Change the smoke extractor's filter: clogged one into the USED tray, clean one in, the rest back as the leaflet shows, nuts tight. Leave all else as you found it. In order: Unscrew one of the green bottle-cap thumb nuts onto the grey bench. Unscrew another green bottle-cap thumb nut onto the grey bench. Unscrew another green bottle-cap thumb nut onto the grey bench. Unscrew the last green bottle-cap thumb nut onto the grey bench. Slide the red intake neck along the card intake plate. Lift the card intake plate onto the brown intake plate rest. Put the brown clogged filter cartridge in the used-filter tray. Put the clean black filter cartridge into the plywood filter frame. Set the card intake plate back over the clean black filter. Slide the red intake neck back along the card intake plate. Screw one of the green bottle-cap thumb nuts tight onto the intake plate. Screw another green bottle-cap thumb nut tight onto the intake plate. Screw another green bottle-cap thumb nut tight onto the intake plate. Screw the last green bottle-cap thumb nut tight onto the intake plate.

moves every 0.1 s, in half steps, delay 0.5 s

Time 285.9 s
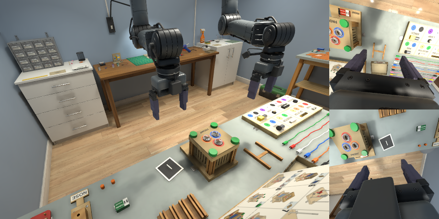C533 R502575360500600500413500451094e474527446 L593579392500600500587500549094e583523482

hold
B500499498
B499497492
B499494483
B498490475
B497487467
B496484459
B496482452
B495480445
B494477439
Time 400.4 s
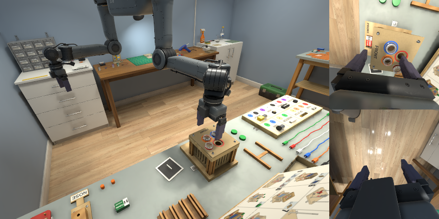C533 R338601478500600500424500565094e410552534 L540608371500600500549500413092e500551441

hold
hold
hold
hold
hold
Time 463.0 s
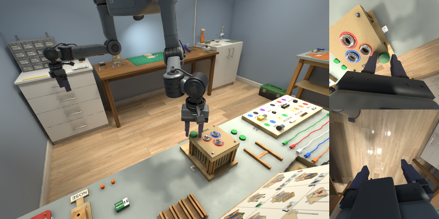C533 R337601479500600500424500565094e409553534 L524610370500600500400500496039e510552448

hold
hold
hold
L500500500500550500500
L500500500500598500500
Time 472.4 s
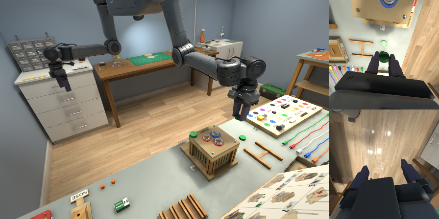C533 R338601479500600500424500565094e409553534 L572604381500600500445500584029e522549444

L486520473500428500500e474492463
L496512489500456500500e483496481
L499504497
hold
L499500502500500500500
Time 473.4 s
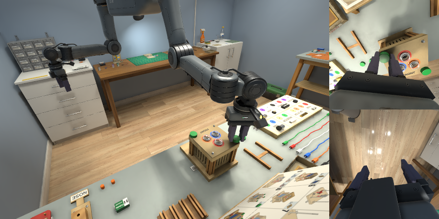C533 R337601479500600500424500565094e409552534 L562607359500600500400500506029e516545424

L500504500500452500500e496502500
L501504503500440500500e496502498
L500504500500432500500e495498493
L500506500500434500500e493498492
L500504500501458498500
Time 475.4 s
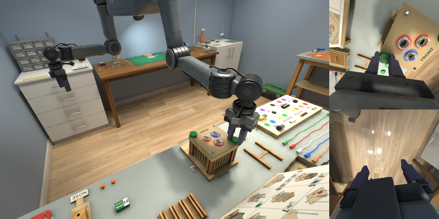C533 R337601479500600500424500565094e409553534 L562609359500600500450500587029e513549433

L503502499500622500500
L503502499500622500500
L503502499498620499500
L501502498498620499500
L501502498500622500500e521492488
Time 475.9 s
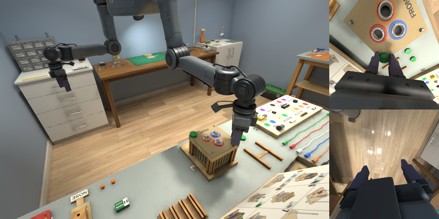C533 R337601479500600500424500565094e409553534 L562609359500600500556500583029e513549435

L501502498500622500500
L501502498500620500500
L501502498500620500500
L500502500500622500500
L500502500500622500500
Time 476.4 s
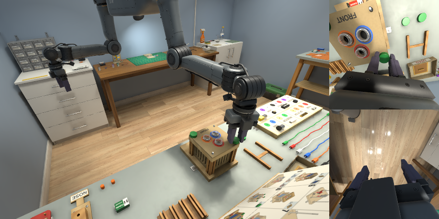C533 R338601479500600500424500565094e409553534 L562609359500600500599500486029e516549434

L500502500500622500500e529488490
L500502500500622500500e516494494
L498502499500620500500e505498498
L497502501500620500500e503498499
L499502502500620500500e500498500
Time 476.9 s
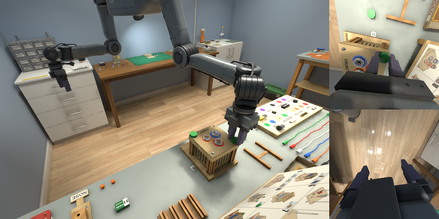C533 R338601478500600500424500565094e409553534 L562609359500600500531500405029e524546430

L499500502500618500500e497500501
L499500502500608500510e500500500
L499500502500568500500
hold
hold
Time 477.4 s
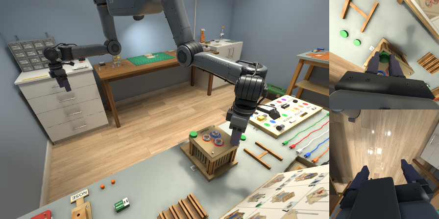C533 R338601478500600500424500565094e409553534 L562609359500600500427500432029e526545430

hold
L500500500500500500500
L500500500500492500500
L500500500500450500500
L500500500500406500500
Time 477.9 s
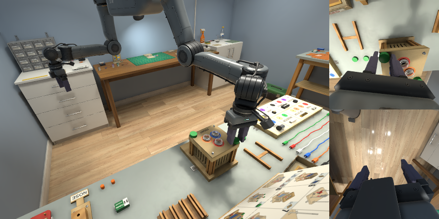C533 R337601479500600500424500565094e409553534 L562610359500600500403500478039e527545430

L498500499500386500500
L500500500500382500500
L500500500500384500500
L500500500501384498500
L500500500501384498500
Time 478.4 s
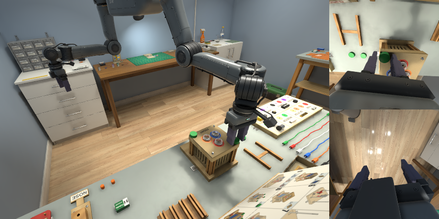C533 R338601479500600500424500565094e409553534 L562609359500600500417500444039e523546430

L500500500500384500500
L500500500500384500500
L501500498501382498500
L500500500501382498500
L500500500500384500500
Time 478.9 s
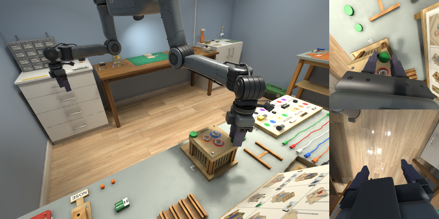C533 R337601479500600500424500565094e409553534 L562610359500600500514500401039e516549434

L502500501500384500500
L501500498500384500500
L500500500500382500500
L500500500500382500500
L500500500501384498500
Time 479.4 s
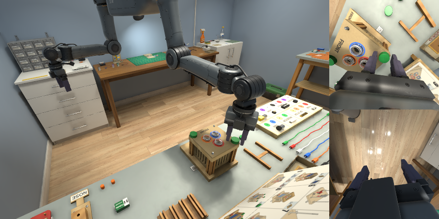C533 R337601479500600500424500565094e409553534 L562610359500600500595500469039e514549435

L502500501501384498500e506492478
L502500501500384500500
L500500500500382500500
L500500500500382500500
L500500500500384500500
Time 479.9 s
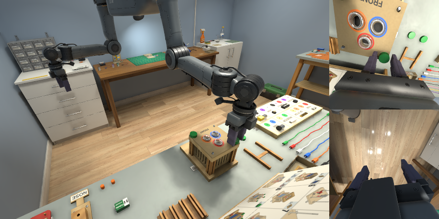C533 R337601479500600500424500565094e409553534 L562610359500600500569500572039e513549434

L501498498500384500500
L500500500502382501500e501490471
L500500500502384501500e503496490
L499500502500384500500e502500501
L499500502500382500500e500500500
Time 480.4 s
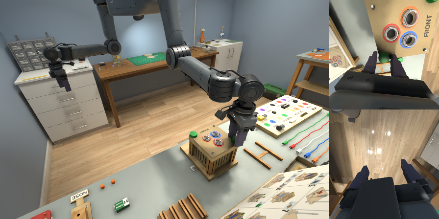C533 R337601479500600500424500565094e409552534 L562610359500600499466501594039e513546425

L500500500500382500500e500500500
L500500500500382500500e500500500
L500500500500392500480e500500500
L500500500500432500500
L500500500
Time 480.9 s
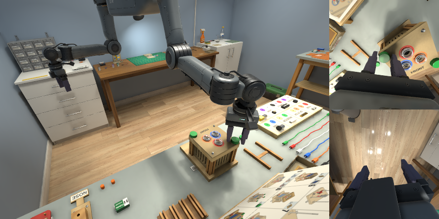C533 R337601479500600500424500565094e409553534 L562609359500600500401500510039e513545422

hold
hold
hold
hold
hold
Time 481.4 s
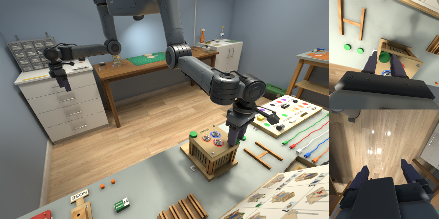C533 R337601478500600500424500565094e409553534 L562609359500600500420500440038e513545421

hold
L500502500500550500500
L500502500500598500500
L500502500500616500500
L500502500500620500500
L502502501500620500500
L502502501500620500500
L500502500500620500500
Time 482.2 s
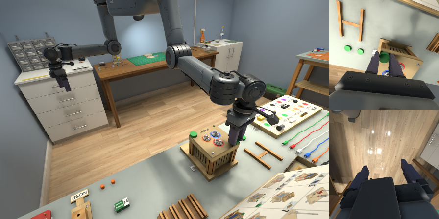C533 R337601479500600500424500565094e409553534 L562609359500600500407500462029e514546425

L500502500500620500500
L500502500500620500500
L502502501500618500500
L502502501500618500500
L500502500500620500500
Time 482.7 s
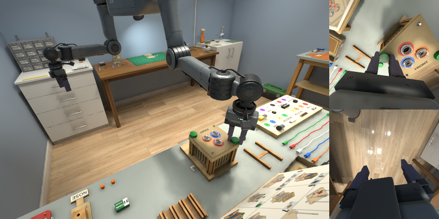C533 R337601479500600500424500565094e409553534 L562609359500600500425500566029e513549432

L500502500501620498500
L500502500501620498500
L500502500501620498500
L500502500501620498500
L500502500501620498500
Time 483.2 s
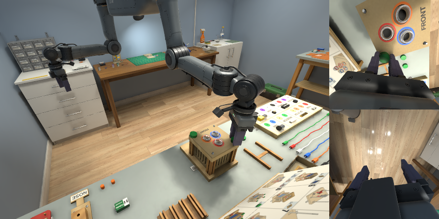C533 R337601478500600500424500565094e409553534 L562609359500600500526501597029e513549435

L500502500501620498500e524492487
L500502500501620498500
L500502500501620498500
L500502500500618500500
L500502500498618499500
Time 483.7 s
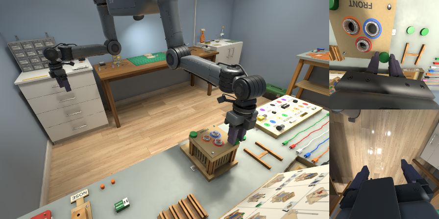C533 R338601478500600500424500565094e409553534 L562610359500600500598500519029e515549435

L500502500498618499500
L500502500498618499500e531488495
L500502500498620499500e515496501
L500502500498618499500e500500504
L500502500498618499500e500500504
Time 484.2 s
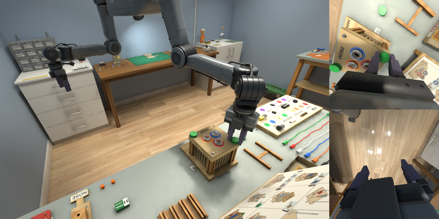C533 R338601478500600500424500565094e409553534 L562610359500600500559501420029e522546430

L500502500497618501500e501500503
L500502500499618502500e501500503
L500502500499608502510e501500503
L500500500499568502500
hold
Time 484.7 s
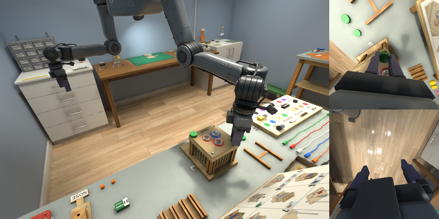C533 R337601478500600500424500565094e409553534 L562610359500600501454501411029e526545430

hold
L500500500500492500500
L500500500500450500500
L500502500500406500500
L498502499500386500500
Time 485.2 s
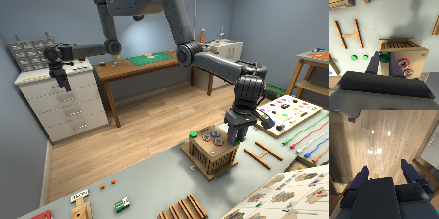C533 R338601478500600500424500565094e409553534 L562610359500600500403500477039e527545430

L500500500500382500500
L500498500498384499500
L500500500501384498500
L500500500501382498500
L500500500500382500500
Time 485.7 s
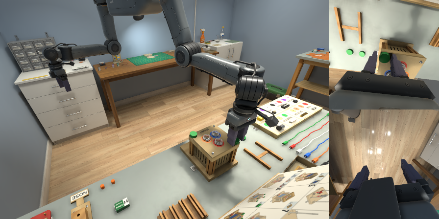C533 R337601479500600500424500565094e409552534 L562610359500600500424500435039e522547431

L500500500500384500500
L500500500501384498500
L500500500501384498500
L500500500500384500500
L500500500500382500500
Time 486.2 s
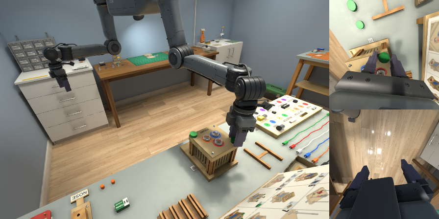C533 R338601478500600500424500565094e409552534 L562610359500600500525500403039e515549434

L500500500500382500500
L500500500500384500500
L501500498500384500500
L501500498501382498500
L500500500501382498500
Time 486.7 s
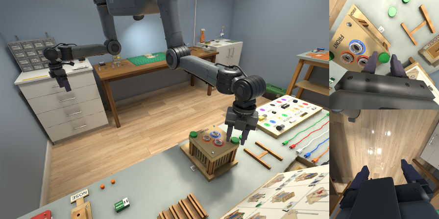C533 R337601479500600500424500565094e409552534 L562610359500600500598500480039e513549435

L499500502500384500500
L500500500500384500500e502490468
L502500501500382500500
L501498498500382500500
L500500500502384501500
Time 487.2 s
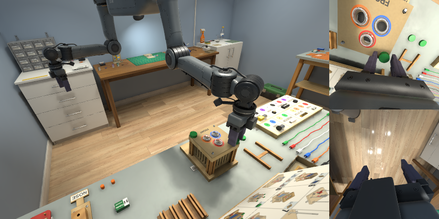C533 R338601478500600500424500565094e409552534 L562610359500600500561500579039e513549433

L500500500502384501500e499490470
L500500500500384500500e501496489
L499502502500382500500e500500500
L499500502500382500500e500500500
L500500500500384500500e502500501
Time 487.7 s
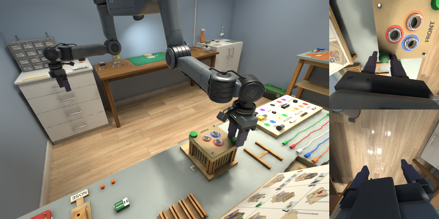C533 R337601479500600500424500565094e409552534 L562610359500600500455500589039e513545423

L500500500500384500500e500500500
L500500500500392500480e500498500
L500500500500432500500
L500500500500476500500
hold
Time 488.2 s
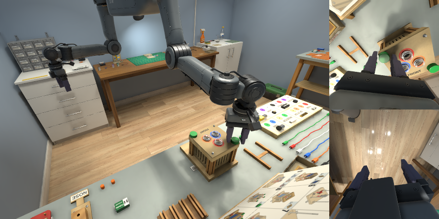C533 R337601479500600500424500565094e409553534 L562610359500600500400500499039e513545422

hold
hold
hold
hold
L500500500500550500500
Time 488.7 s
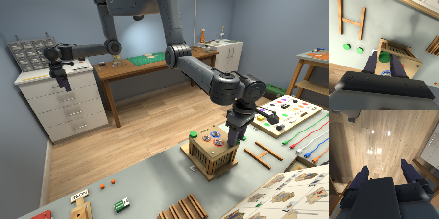C533 R337601478500600500424500565094e409553534 L562610359500600500420500440030e513545421

L500500500500600500500
L500500500500616500500
L502500501500618500500
L502500501500620500500
L500500500500620500500
L500500500500620500500
